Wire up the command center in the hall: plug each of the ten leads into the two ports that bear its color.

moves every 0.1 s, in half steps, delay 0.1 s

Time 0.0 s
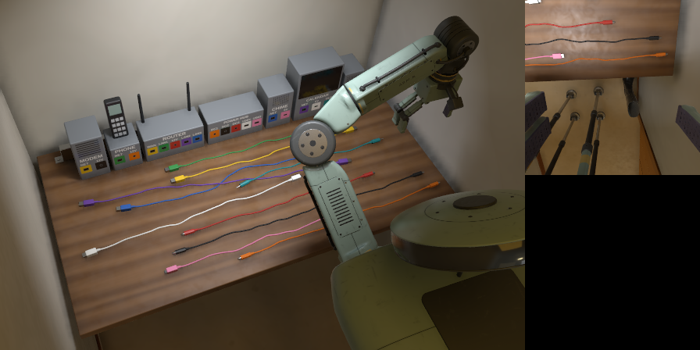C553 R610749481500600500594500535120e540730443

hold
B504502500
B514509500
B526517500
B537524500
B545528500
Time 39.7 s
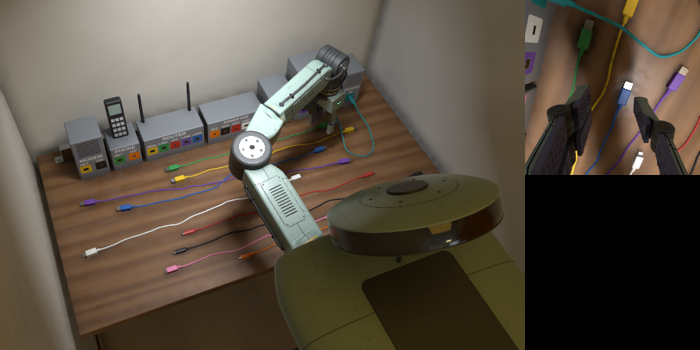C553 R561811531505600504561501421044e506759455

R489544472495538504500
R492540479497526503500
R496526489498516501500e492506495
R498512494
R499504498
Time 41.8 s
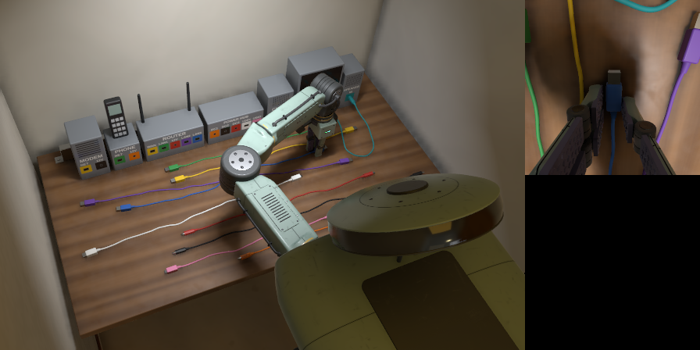C553 R559830526502600502543500410015e502769454

hold
hold
hold
hold
R500492500
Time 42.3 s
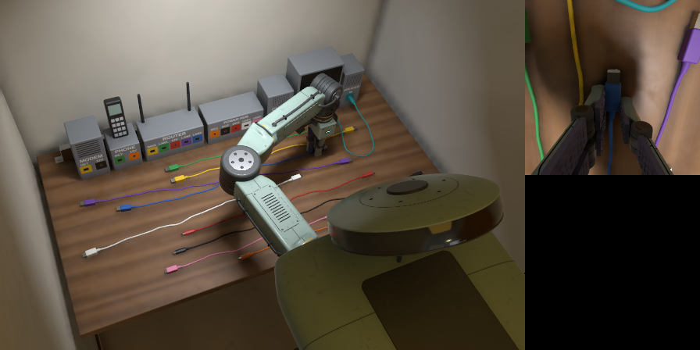C553 R559830526502600502543500410014e502769454

R500480500e499484496
R496462501502494499500e499474496
R491450504500486500500e497472493
R481444507500470500500e500468496
R472444511500456500500
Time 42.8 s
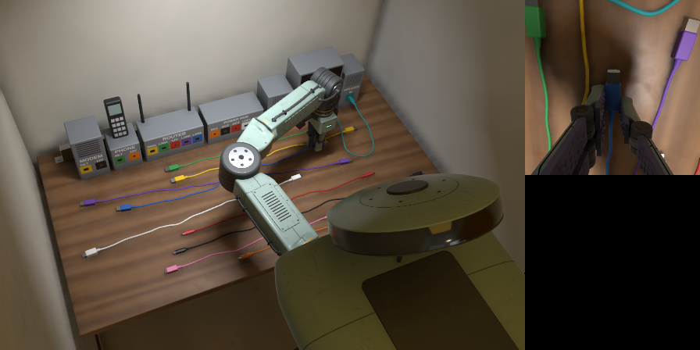C553 R558823526503600502548500412014e502765453

R468456510500448500500
R468472510500446500500
R465486509500444500500e495484493
R465496509500444500500
R467500508500444500500
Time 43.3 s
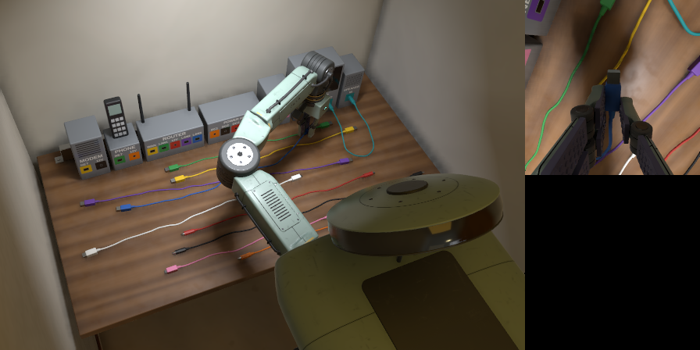C553 R549813529501600503586500449014e501758450

R469500508500444500500
R466500507501444502500e492492490
R466500507501444502500e495488491
R467502508500444500500e495492493
R468506510502448499500e497496497
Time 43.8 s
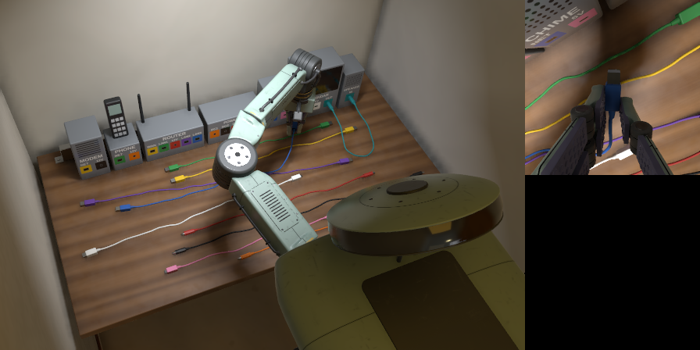C553 R540813531499600503600501500014e499757449

R470516516502456499500
R473524519500464500500
R479528519500472500500
R483528517501480502500
R487520511501490502500
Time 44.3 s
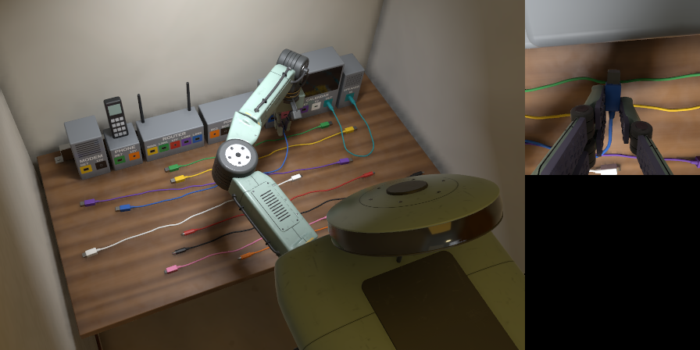C553 R533818536498600503593500536014e500760450

R494512507500494500500
hold
hold
R500500500
hold
R499500503
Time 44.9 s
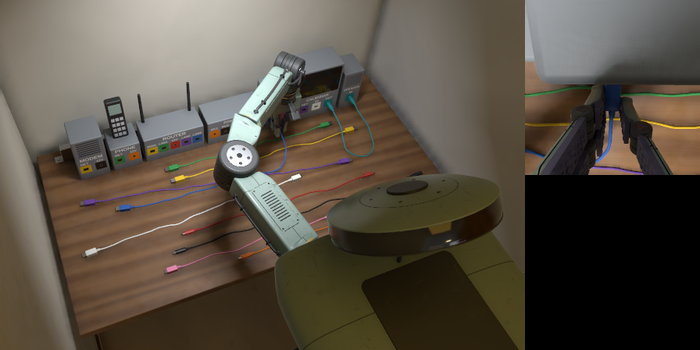C553 R531821537498600503592501539014e500761451

R499500509499496498500
R499502513499494498500
R495502515
R492500514500498500500
R493500515
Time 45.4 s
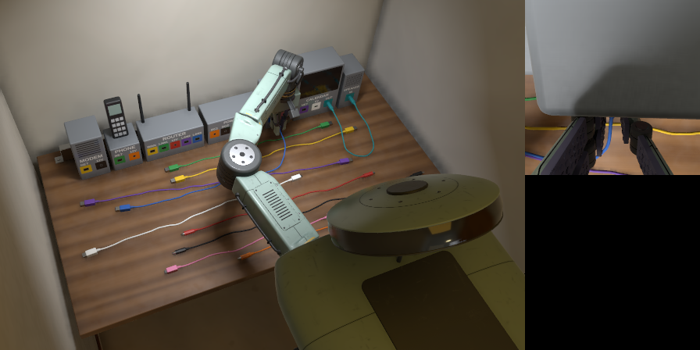C553 R530821540499600503591500542014e502762453

R494500517
R492500518
R491500521
R490502523
R491502521
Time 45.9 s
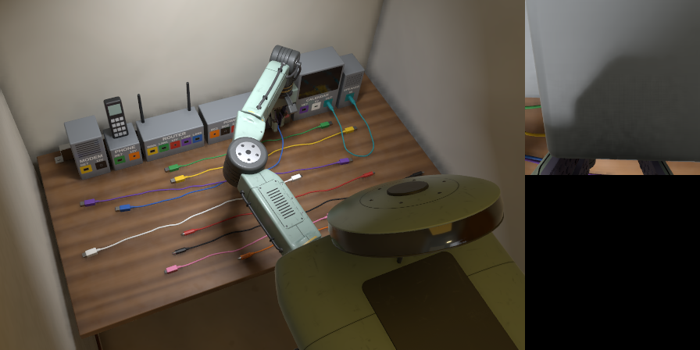C553 R529821543499600501591500542014e506763456

hold
hold
R495500510e495488493
R498500505
R499500503
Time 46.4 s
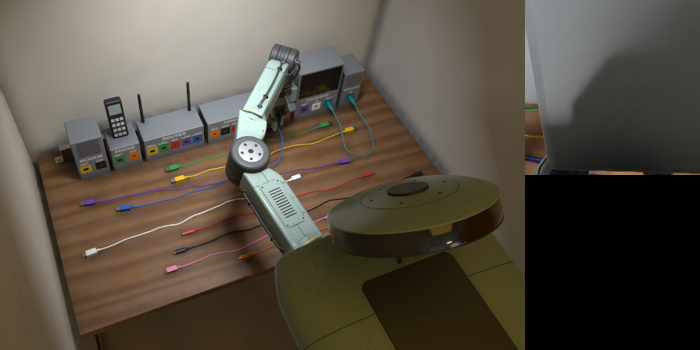C553 R529821543500600500591500542014e506763456

R498500501
hold
hold
R498500501503498501510
R498500501503498501508
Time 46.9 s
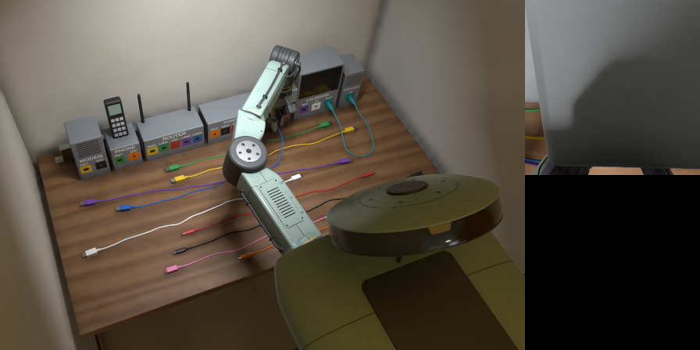C553 R529821543499600502591500542014e505762455

hold
hold
R502496499500502500500
R503488497
R506476493500504500500
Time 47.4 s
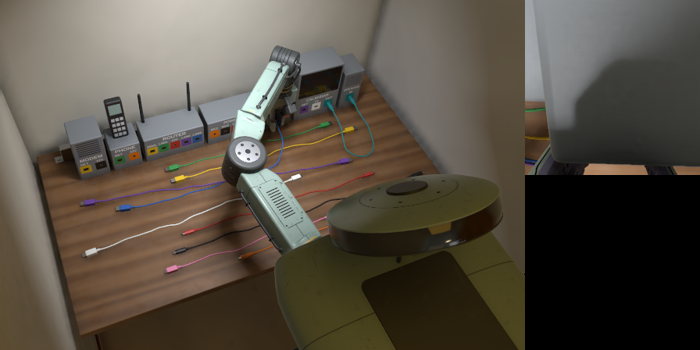C553 R529820543499600503591500542022e505761454

R513464489500510500500
R524460484503522501500
R535466480504536500500
R543474477504546500522e489482487
R548482475504554500500e490488491
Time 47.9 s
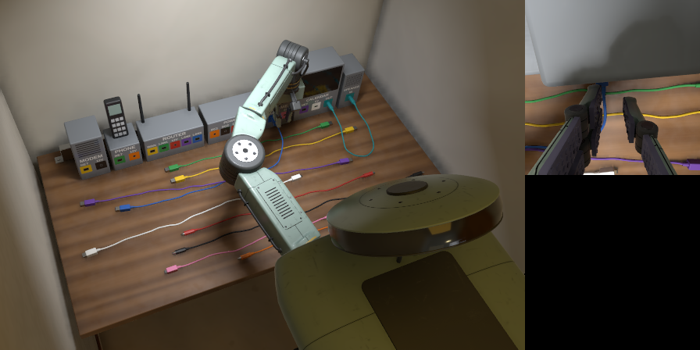C553 R535811539499600506598500522022e502756451

R552490474504556500500e490496491
R553496471504556499500e491500493
R552498469504556499500e488504492
R552500469504556499500e488508492
R554502469506556498500e492506495
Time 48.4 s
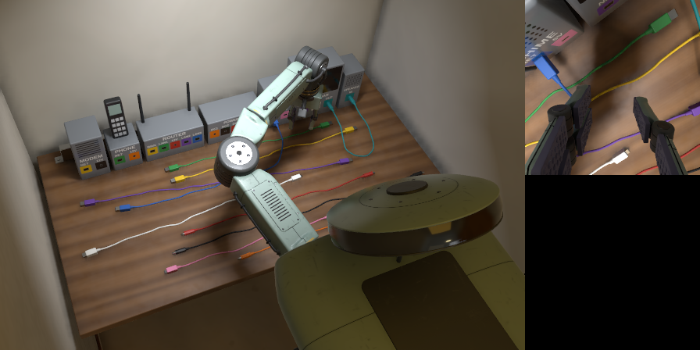C553 R550809531503599510595500469044e499757449

R552502469503554497500
R552498469503556497500
R555500470503558497500
R551506472502554495500e502514506
R551510472502554495500
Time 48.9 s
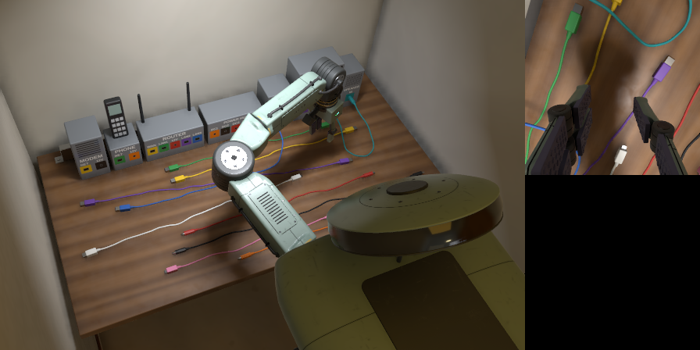C553 R565809523511599510566500425044e499760449

R548522473502550495500
R541536478500542496500
R530538484501532497500
R519530488501522497500
R510516492499512498500
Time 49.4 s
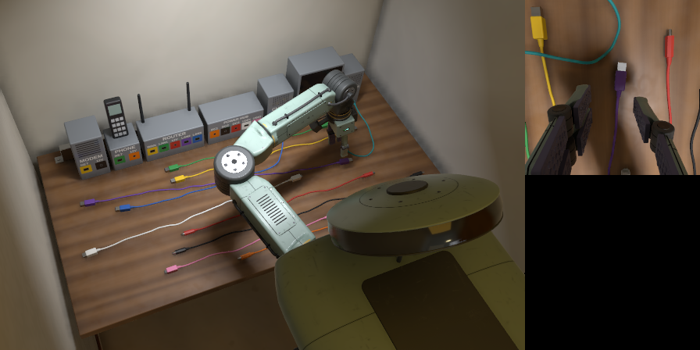C553 R576817517518598506531500405044e499768451

R503508497500504500500
Re499490498
R500500500
hold
hold
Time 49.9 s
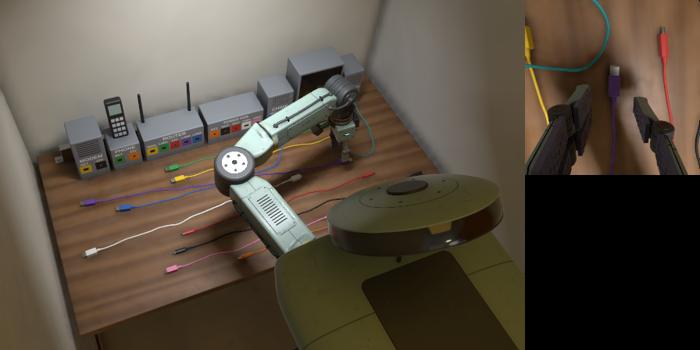C553 R576819516518598506528500404044e499767451

R500510500500500500478
R502522499
R502534499500502500500
R499538498
R499534498
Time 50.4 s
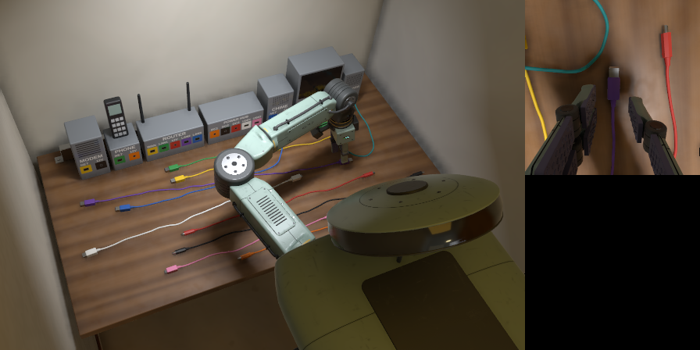C553 R577823516518598506527500404029e499769451

R500524500
R500516500
R500512500
hold
hold
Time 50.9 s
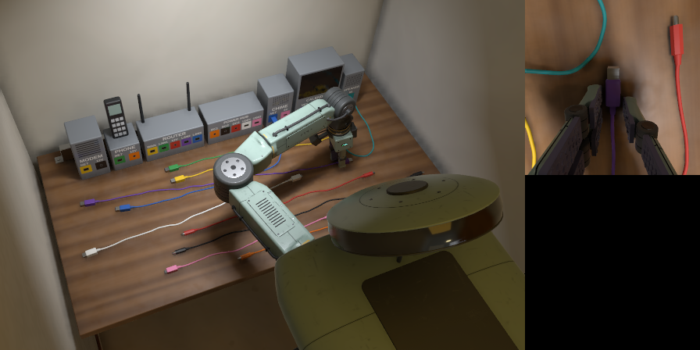C553 R577829516518598505527500404022e499773451

R500500500500500500478
hold
hold
hold
hold
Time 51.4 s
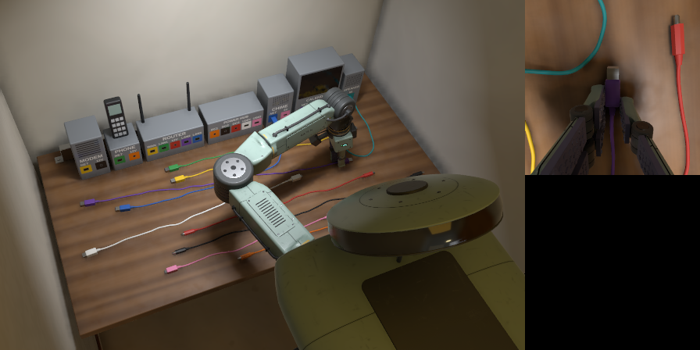C553 R577830516518598505527500404014e499773451

hold
hold
hold
hold
hold
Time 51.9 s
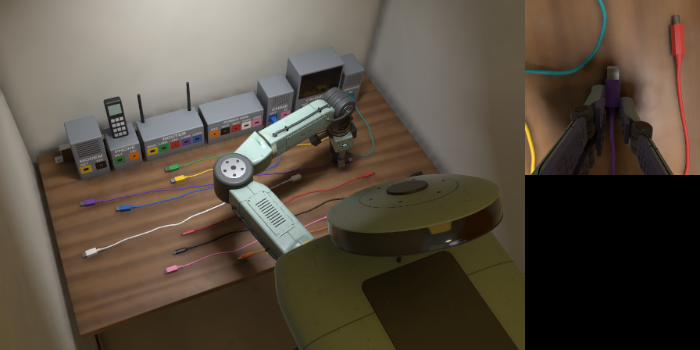C553 R577830516518598505527500404014e499773451

R500492500
R500482500500498500500
R497466503500494500500e503478501
R495456508500488500500e502470499
R489450517500474500500e501466497
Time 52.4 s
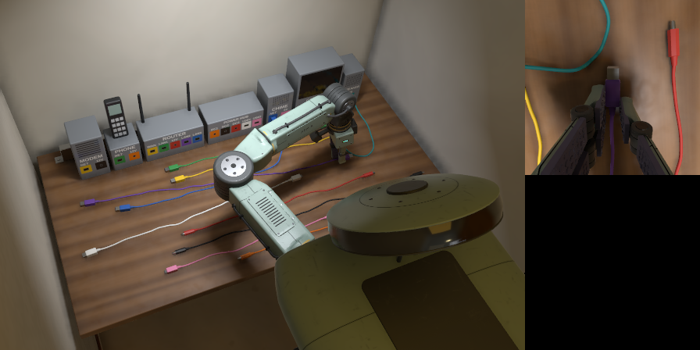C553 R576823517518598506532500405014e499769451

R483452524499460498500
R479460529499452498500
R478470532500448500500
R478482532501446502500e510474505
R480492531500446500500e507478502
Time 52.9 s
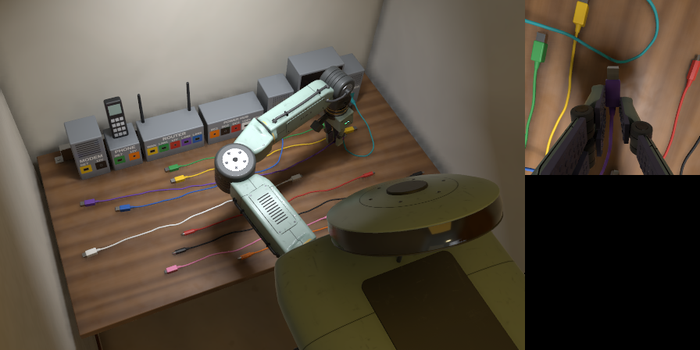C553 R570813524514598513570500429014e500762451

R480498531500446500500e511486506
R480502531500446500500e511488506
R480502531500446500500e514488510
R480498531500448500500e514488508
R480500531501446502500e516490509
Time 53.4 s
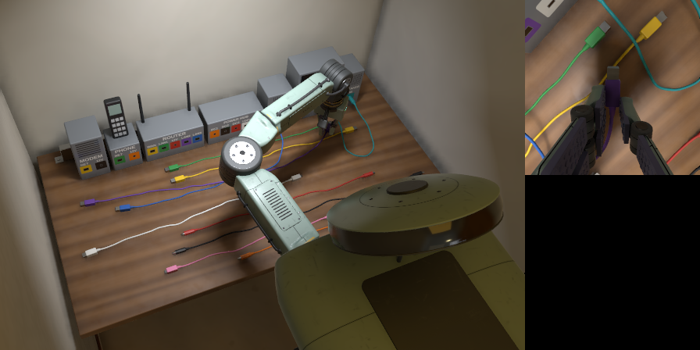C553 R565813533506598518596499473014e504759453

R480500531501446502500e519492512
R478502532500446500500e519494512
R480504531500450500500e522494513
R482512531501456502500e523500515
R483520528501462502500e520506514
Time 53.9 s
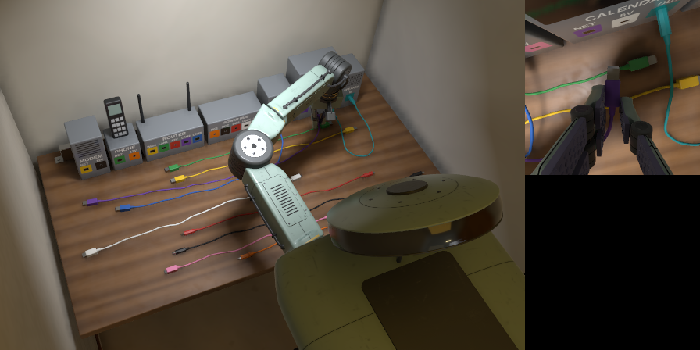C553 R559814542496598518598500521014e510757457

R486526525502470499500
R489526521502478499500
R492518514500486500500
R497510508500492500500
hold
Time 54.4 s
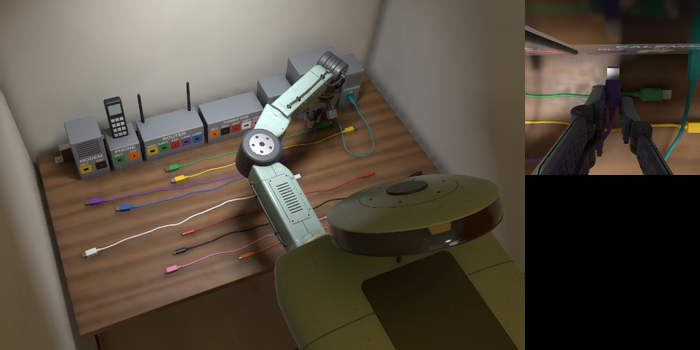C553 R557820547493598517592500539014e513760459

hold
hold
R496502506501498502500
R492502514501496502500
R493502515
R494500513
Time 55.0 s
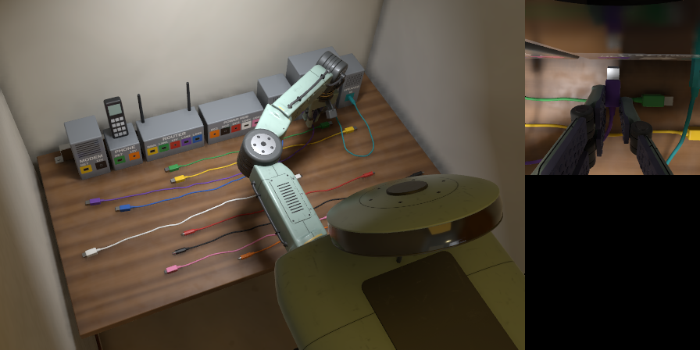C553 R555820549492598517591500541014e514761460

R495498515503500501500
R493500515
R491500521
R490500523
R490500523
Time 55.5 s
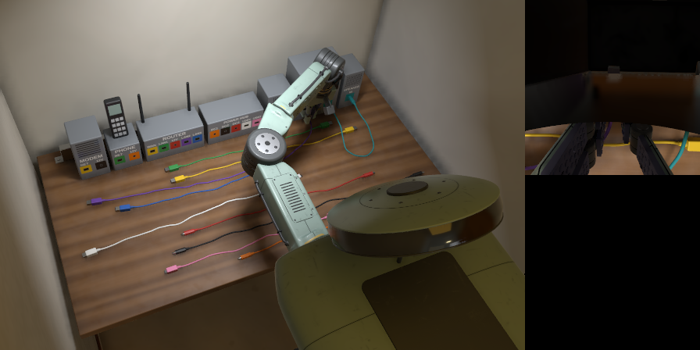C553 R554820552492598517591501541014e517762462

R491500521
hold
R491502516
R494502511
R496502506e492488495
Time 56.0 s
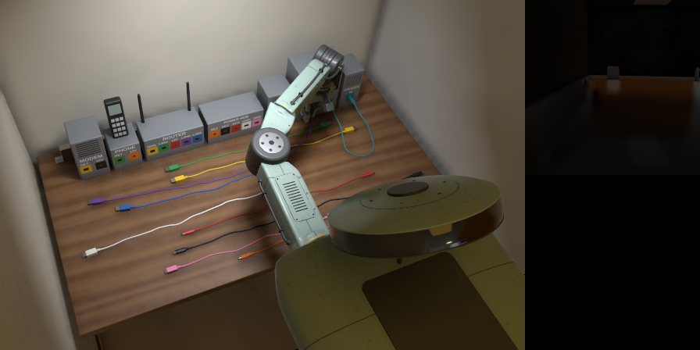C553 R554820553492598516591501541014e518762462

R496502501e489490494
R498502501
hold
hold
R498500501500500500510
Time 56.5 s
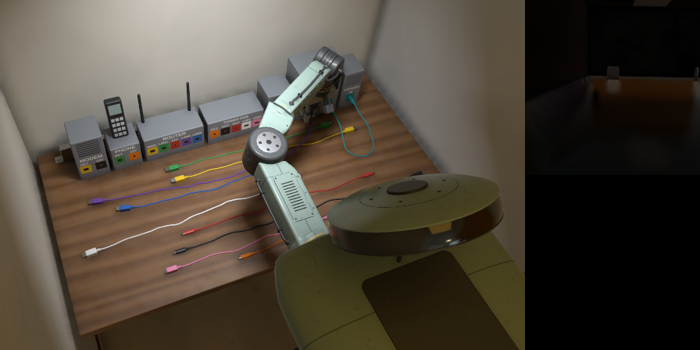C553 R554820552492598518591500541014e517761462

R498500501500500500508
hold
hold
hold
hold
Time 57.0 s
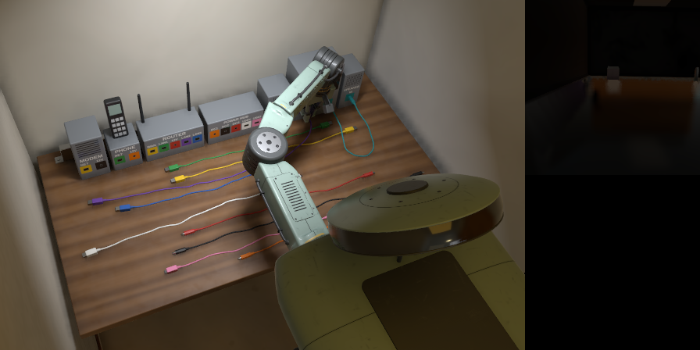C553 R554820553492598518591500541018e517761462

hold
hold
R502496499
R502490495
R500478489500504500500
R499464481500510500500
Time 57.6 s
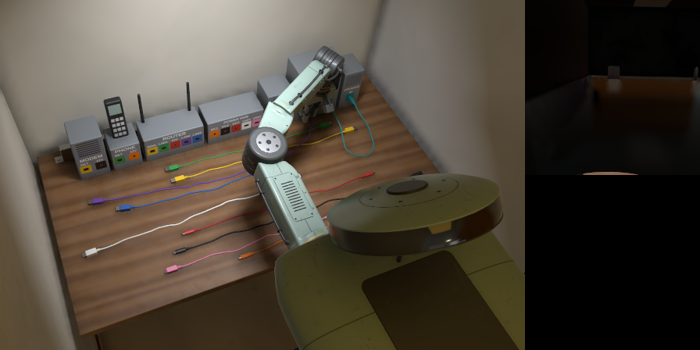C553 R554819552492598518591500540022e516760461

R494460468500522500500
R487466456500538500500
R481476445500548500522e437486453
R480486437497552499500e439490453
R478494431497556499500e438498449
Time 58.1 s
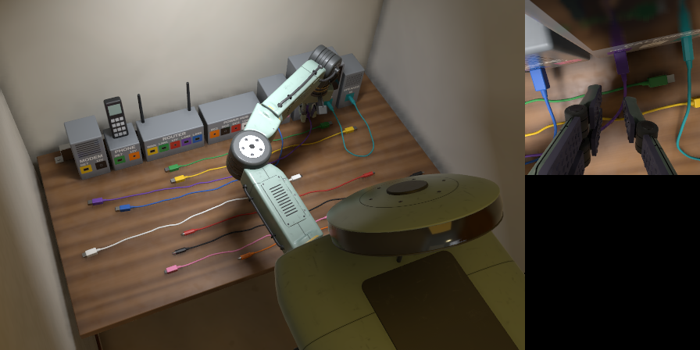C553 R551810540497598520599501510025e502756451

R479498429498558501500
R482500430498558501500
R483502432497556499500
R482502430497558499500e451514446
R481502428497558499500
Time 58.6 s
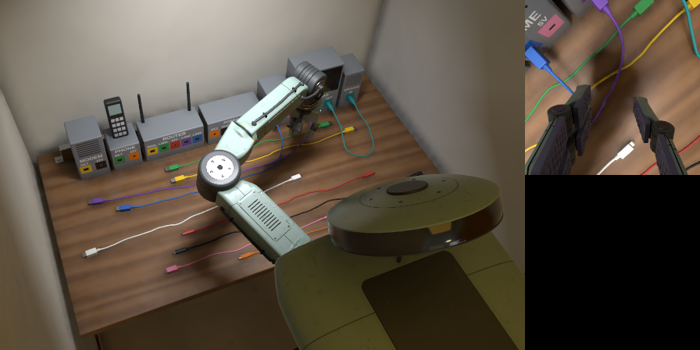C553 R546809521508598518590501457044e486759436

R482504430498556501500
R483510432498554501500
R485524437497552499500e470524456
R486536447497544499500e474530461
R489538461498532501500e484528476
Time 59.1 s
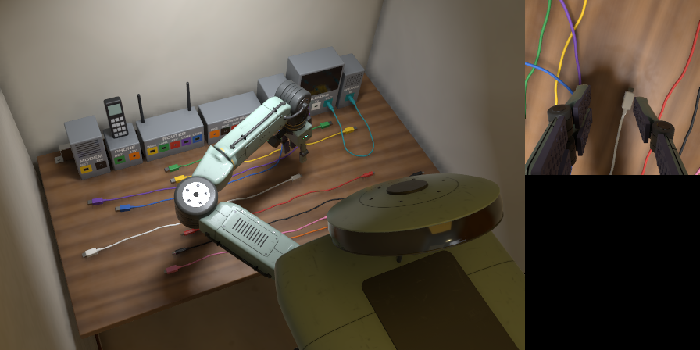C553 R541813503516598512558501418044e477766423

R493530477498520501500
R497520486500510500500
R500508494500504500500
hold
hold
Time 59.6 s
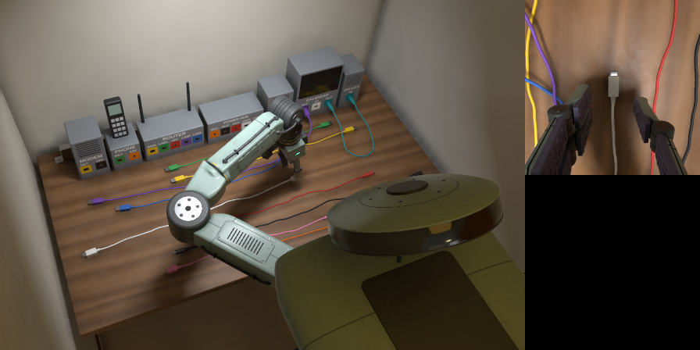C553 R540819498517598509546501411044e476769420

hold
R500512500498500501477
R500524500
R500534500500502500500
R500538500
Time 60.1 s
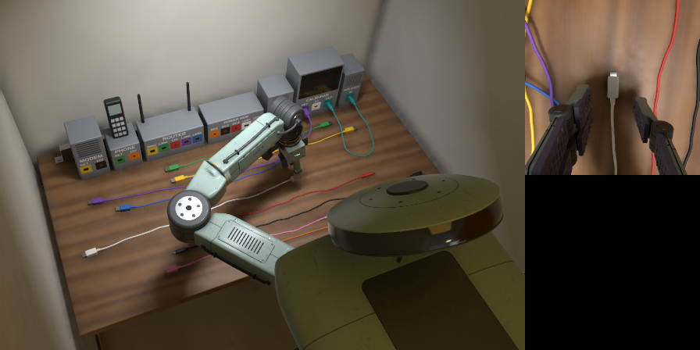C553 R540822498517598508546500411037e476771421

R500534500
R500526500e500510500
R499518498e499502498
R500510500
R500504500
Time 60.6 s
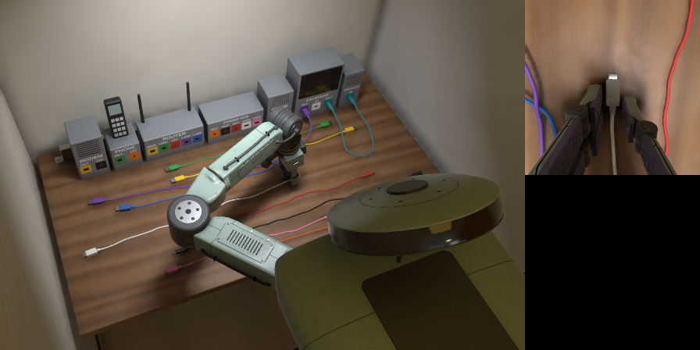C553 R540829498517598508545500411021e475774420

R500502500500500500479
hold
hold
R500502500
hold
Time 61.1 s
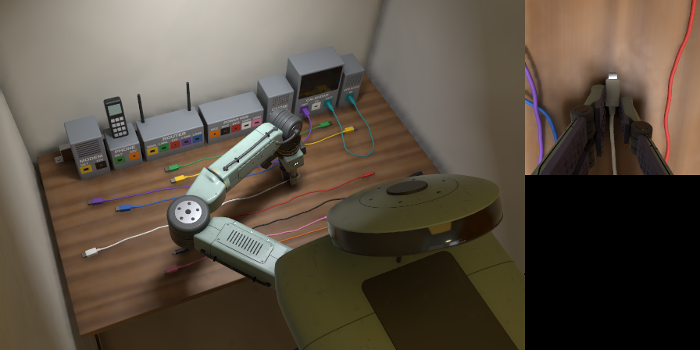C553 R540830498516598509545500411013e475774420

hold
hold
hold
R502494499
R503484501
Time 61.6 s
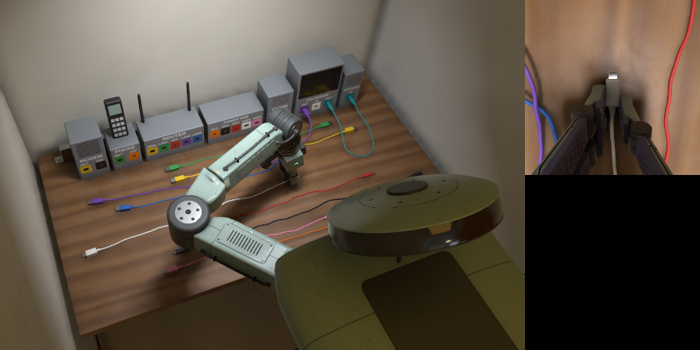C553 R540830498516598509545500411013e475774420

R511466506
R526452512498498501500
R549448522497494503500e530460551
R575448534498492505500e547454572
R593460542498490505500e563460585
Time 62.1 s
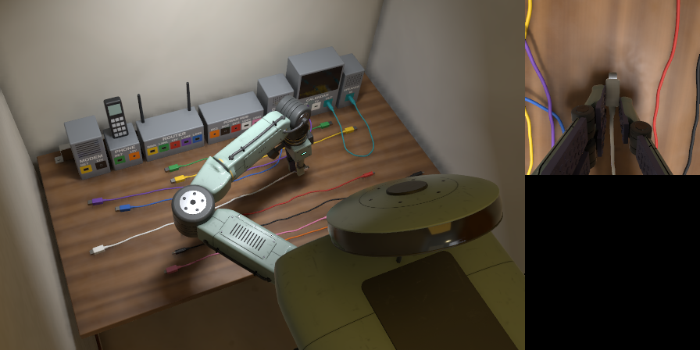C553 R548819502515599508548500412013e482766431

R603474546498490505500e575466589
R608486549498490505500e585474589
R611494550498488505500e595480586
R611500550496488506500e601488579
R608502549498488505500e606492571
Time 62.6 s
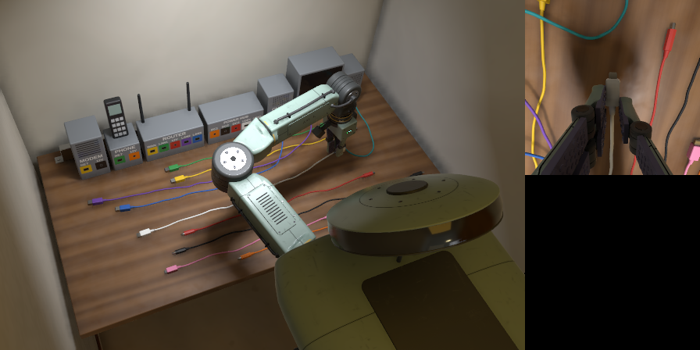C553 R578813515508600505556499417013e507759455

R611502550498488505500e617494565
R614500551498490505500e625498557
R607502549498490507500e623502543
R600502548498486505500e626504533
R577502545499480503500
